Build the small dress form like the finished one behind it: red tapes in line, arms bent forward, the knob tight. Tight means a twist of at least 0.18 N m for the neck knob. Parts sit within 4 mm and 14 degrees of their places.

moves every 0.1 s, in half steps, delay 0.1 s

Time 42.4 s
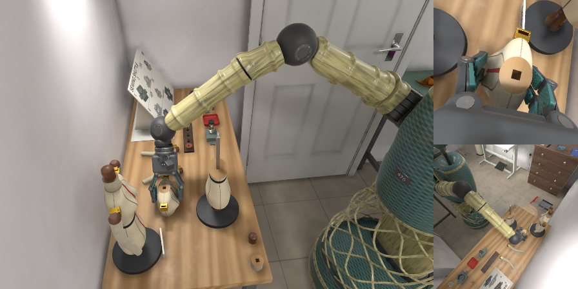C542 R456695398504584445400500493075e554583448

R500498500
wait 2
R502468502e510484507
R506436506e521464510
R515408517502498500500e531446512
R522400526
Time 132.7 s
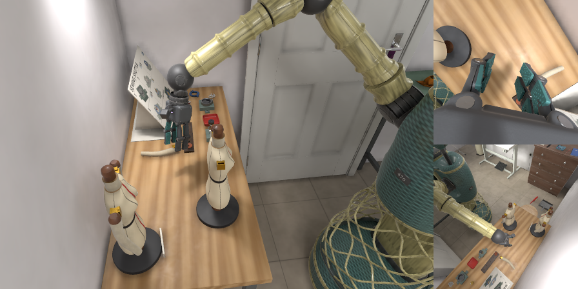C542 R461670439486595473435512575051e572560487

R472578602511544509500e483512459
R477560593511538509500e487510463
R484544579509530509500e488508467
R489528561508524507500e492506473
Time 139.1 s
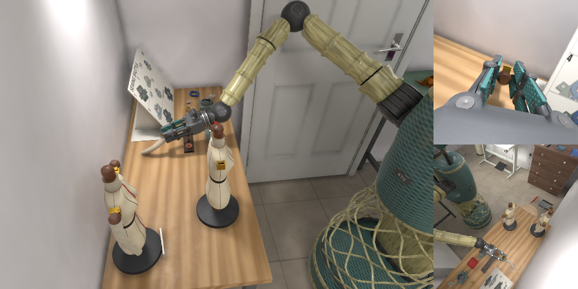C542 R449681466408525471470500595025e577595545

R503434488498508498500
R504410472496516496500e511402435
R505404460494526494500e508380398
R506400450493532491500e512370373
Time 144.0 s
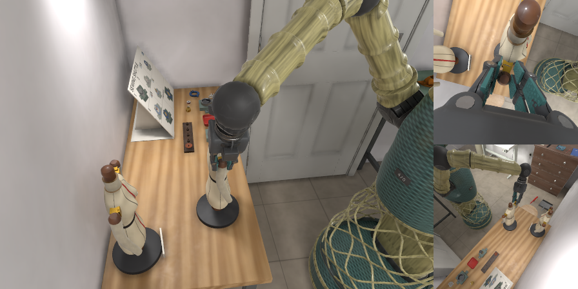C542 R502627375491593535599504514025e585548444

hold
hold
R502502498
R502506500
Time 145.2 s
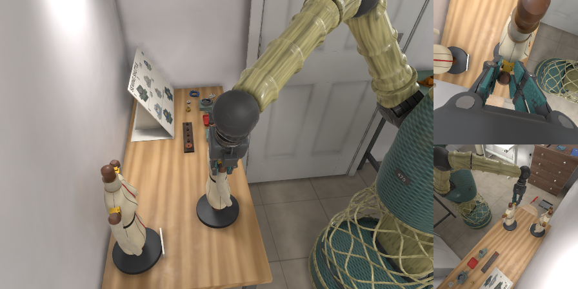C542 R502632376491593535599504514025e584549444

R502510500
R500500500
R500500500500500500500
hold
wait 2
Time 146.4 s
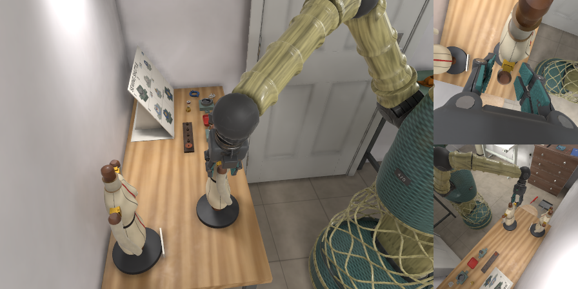C542 R502633375491593535599504514051e584549444

hold
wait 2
R503472492
R505442482
R508416477
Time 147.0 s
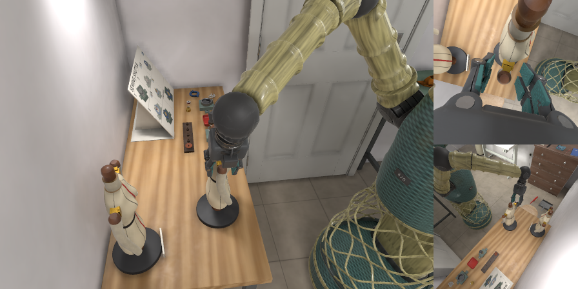C542 R502631375491593535599504514051e584548444

R508406477
R503402480
R503406482
R503422486
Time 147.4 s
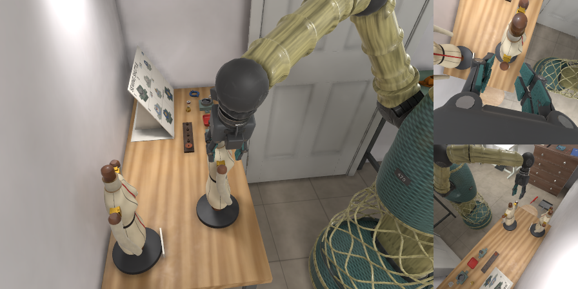C542 R504611370491593535599504514051e588546440

R503442490
R502470494
hold
hold
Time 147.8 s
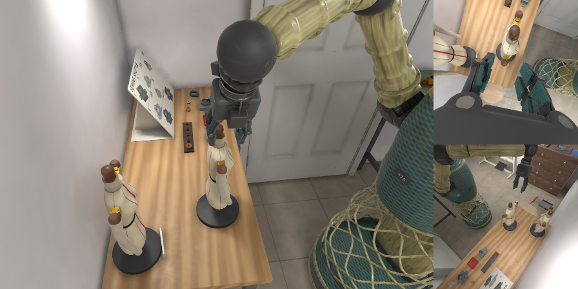C542 R504598368491593535599504514051e590545438

hold
hold
hold
hold
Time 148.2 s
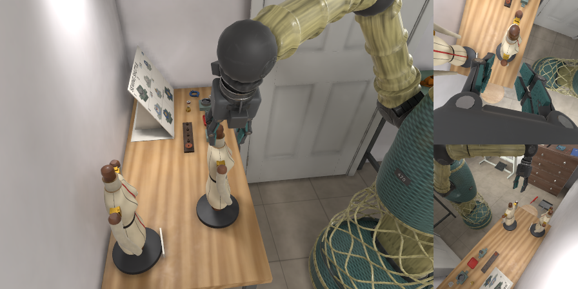C542 R504598368491593535599504514051e590545438

hold
hold
hold
hold
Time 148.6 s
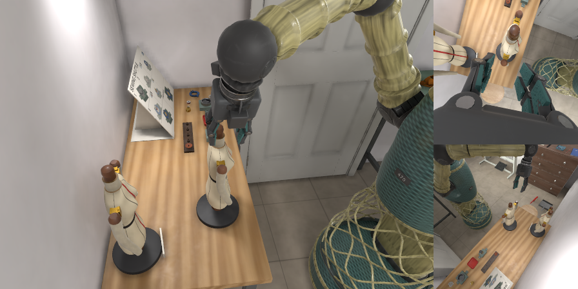C542 R504599368491593535599504514051e590545438

done
